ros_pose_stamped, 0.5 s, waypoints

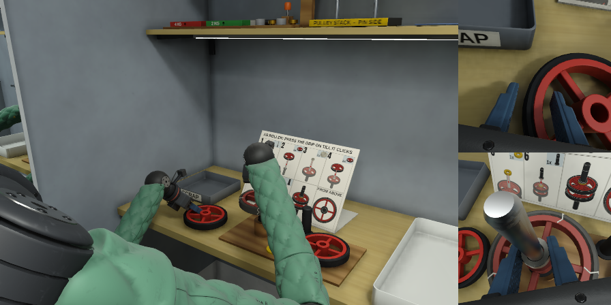R 923 127 182, 59 39 -71, 55 -84 0, 31. L 876 415 23, 71 -9 -70, -13 -99 0, 40. Base. Camera 11 -597 680, 68 66 -31, 69 -72 -2
right_pose: {position: {x: 0.9234, y: 0.1274, z: 0.1820}, orientation: {x: -0.886, y: -0.263, z: -0.366, w: 0.110}}
right_gripper: {position: 0.0310}
left_pose: {position: {x: 0.8755, y: 0.4153, z: 0.0233}, orientation: {x: 0.919, y: -0.059, z: 0.389, w: 0.026}}
left_gripper: {position: 0.0401}
base: {forward: 0.0000, left: 0.0000, turn_left: 0.000}

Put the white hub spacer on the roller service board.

right_pose: {position: {x: 0.9228, y: 0.1275, z: 0.2851}, orientation: {x: -0.886, y: -0.263, z: -0.366, w: 0.110}}
right_gripper: {position: 0.0000}
left_pose: {position: {x: 0.8782, y: 0.4054, z: 0.0695}, orientation: {x: 0.919, y: -0.065, z: 0.387, w: 0.028}}
base: {forward: 0.0001, left: -0.0001, turn_left: 0.000}
